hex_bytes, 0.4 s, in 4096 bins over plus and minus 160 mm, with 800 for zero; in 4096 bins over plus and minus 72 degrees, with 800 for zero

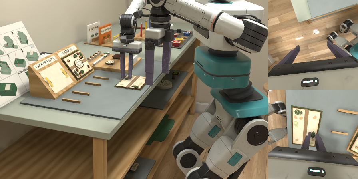R -25 594 1728, 0 100 0, -95 0 32, 23. L 87 419 1230, 0 100 0, 44 0 90, 126. Base. Camera 626, 1 36 93, 100 -2 0

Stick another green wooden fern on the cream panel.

80B7FC7FB800800800F7180080080080080080003D800800800
